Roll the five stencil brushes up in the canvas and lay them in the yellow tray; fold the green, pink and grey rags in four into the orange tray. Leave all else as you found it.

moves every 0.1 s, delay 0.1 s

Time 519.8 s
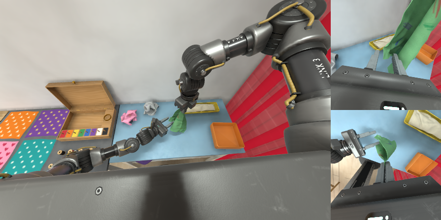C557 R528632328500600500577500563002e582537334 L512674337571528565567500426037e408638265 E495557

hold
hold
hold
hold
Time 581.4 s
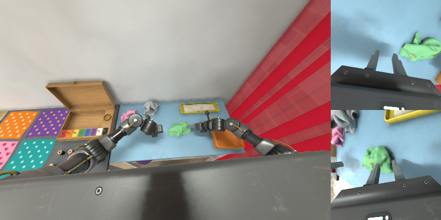C557 R553700338441574532579545541033e623627266 L489698324516596524597480514036e422637274 E495557

R511482494511490501500 L511504501497492500500
R509483494511490502500 L511503501497492500500
R505484495511491502500 L510503501498492500500
R502486494511492502503 L510504500498492500500
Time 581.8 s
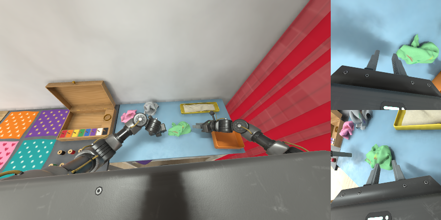C557 R557692336435568534571539559033e631622262 L494699325514597521595481526036e429638275 E495557

R499487495512493503500 L510504500498492500500
R499488495512493503500 L511503501497492499503e513499503
R498488495512493503500 L511503501497492500500
R497488495512492503500 L511503502498492500500
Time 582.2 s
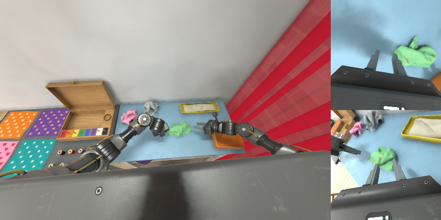C557 R557687334429559538563530572036e634620258 L498701325512597519591482538038e435638275 E495557

R498488495512492503500 L511504501498492500500
R498488494512493503500 L510503500498492500500
R497488494512493503500 L510503500498493500500
R497488494512493504500 L509503501498494500500
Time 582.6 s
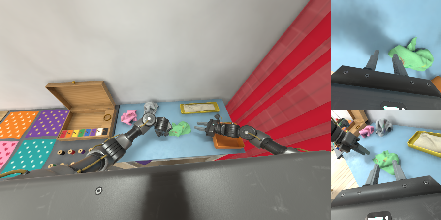C557 R556682331422549539553518583036e637618255 L503702326509598517586483549039e441638276 E495557

R498488494512493503500 L508502501498494499500
R498489495512493503500 L507502501498495499500
R498490495510494503500 L505502500499496500500
R498492496508495502500 L504501501500497500500
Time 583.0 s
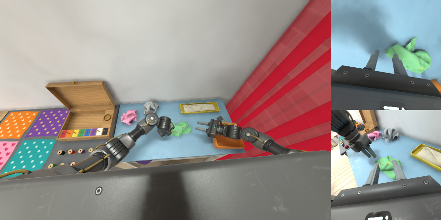C557 R555677329416539538544505590036e638617253 L506704326509599515581485556039e445637276 E495557

R499494497506497501500
R499496499503498501500 L501500500
hold
hold
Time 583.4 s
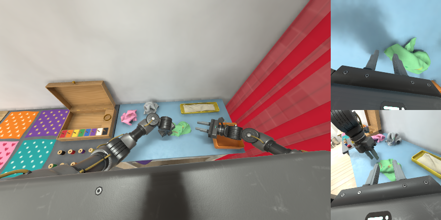C557 R555675328414534537540500592036e639616253 L507704326508599515580484558039e446637276 E495557

hold
hold
L500501500499499500500
L501503499498499501500
L502507499498498502500
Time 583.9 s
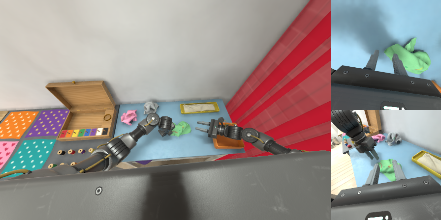C557 R555675328414534537540500592036e639616253 L507704326508599514580485558039e446637276 E495557

L503511499497497502500
L503513499
L502512500498499501500
L500513500
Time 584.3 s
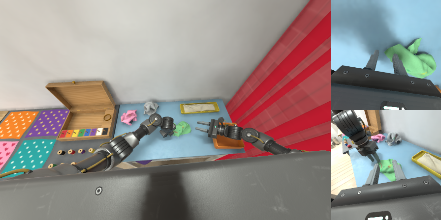C557 R555675328414534537540500592036e639616253 L508709326505599511579489561039e449636278 E495557

L500512500
L500509500
L500505500
L500502500
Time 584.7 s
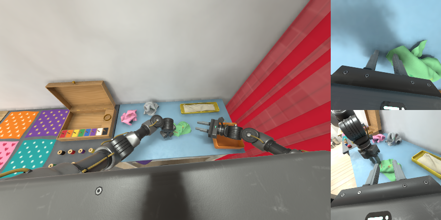C557 R555675328414534537540500592036e639616253 L508714326505599510578490561039e451635279 E495557

hold
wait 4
L500501500
L500502500
L500503500
